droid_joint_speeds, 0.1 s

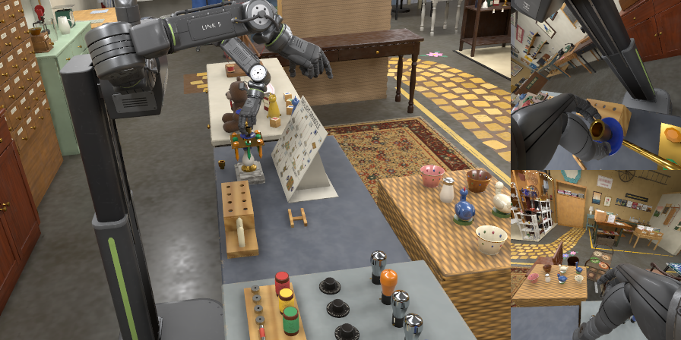R joints 4 112 9 111 100 -49 64, 502 -359 624, 21 44 -87, 90 -44 0, 53, tips 12 -5 104, 12 84 105, 5 37 62, -8 34 55, -18 33 50. L joints 88 57 -123 102 124 -56 -101, 375 221 259, 0 1 -100, 57 82 1, 35, tips 12 -15 104, 20 -63 106, 5 -63 105, -8 -34 55, -18 -33 48. Torso joints 923. Base. Camera 286 -1462 961, 6 89 -46, 99 -10 -7

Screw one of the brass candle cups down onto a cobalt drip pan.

[-0.02, 0.03, 0.04, -0.03, 0.04, -0.01, -0.02, 0.35, 0.000, 0.000, 0.000, 0.000, 0.000, 0.000, 0.000, 0.000, 0.000, 0.000, 0.000, 0.000, 0.000, 0.000, 0.000, 0.07, 0.48, -0.16, 0.60, -1.07, 1.14, 2.25, 0.56, 0.000, 0.000, 0.000, 0.000, 0.000, 0.000, 0.000, 0.000, 0.000, 0.000, 0.000, 0.000, 0.000, 0.000, 0.000, -0.014, 0.000, 0.000, 0.00]
